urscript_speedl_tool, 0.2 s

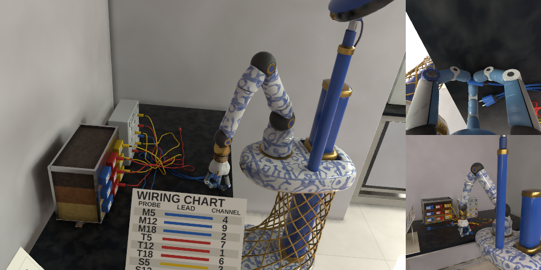R 135 976 1229, -1 100 1, -73 -1 68, 11, tips 0 -15 131, 10 4 131, -14 7 132. Base. Camera 990, 4 50 86, 100 -7 0

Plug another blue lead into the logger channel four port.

speedl(in_tool([0.096, -0.084, -0.009, -0.01, 0.04, 0.47]), a=5)
rq_move(254)
set_thumb([0.000, 0.000, 0.000])
set_index([0.000, 0.000, 0.000])
set_middle([0.000, 0.000, 0.000])
set_base([0.000, 0.000, 0.00])
